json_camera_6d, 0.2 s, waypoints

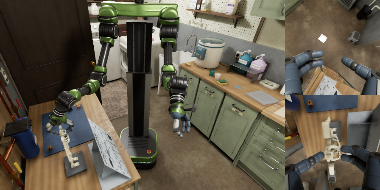R -478 229 981, -3 83 55, 87 -25 42, 37, tips 0 -27 129, 12 27 130, -12 26 131. L 187 179 735, 26 96 10, -54 23 -81, 40, tips 0 29 129, 12 -28 131, -12 -28 130. Base. Camera 1069, 2 -83 -55
{"right": {"position": [-0.478, 0.229, 0.981], "rotation": [-0.484, -0.496, 0.721, 0.874, -0.249, 0.416], "gripper": 0.037, "thumb": [0.000, -0.027, 0.129], "index": [0.012, 0.027, 0.130], "middle": [-0.012, 0.026, 0.131]}, "left": {"position": [0.187, 0.179, 0.735], "rotation": [0.799, -0.156, -0.581, -0.542, 0.233, -0.807], "gripper": 0.040, "thumb": [0.000, 0.029, 0.129], "index": [0.012, -0.028, 0.131], "middle": [-0.012, -0.028, 0.130]}, "base": [0.000, 0.000, 0.000]}

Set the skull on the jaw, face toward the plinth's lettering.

{"right": {"position": [-0.479, 0.228, 0.981], "rotation": [-0.484, -0.496, 0.721, 0.874, -0.249, 0.416], "gripper": 0.040, "thumb": [0.000, -0.029, 0.129], "index": [0.012, 0.028, 0.130], "middle": [-0.012, 0.027, 0.131]}, "left": {"position": [0.187, 0.179, 0.735], "rotation": [0.799, -0.156, -0.581, -0.542, 0.233, -0.807], "gripper": 0.040, "thumb": [0.000, 0.029, 0.130], "index": [0.012, -0.028, 0.131], "middle": [-0.012, -0.028, 0.131]}, "base": [0.000, 0.000, 0.000]}
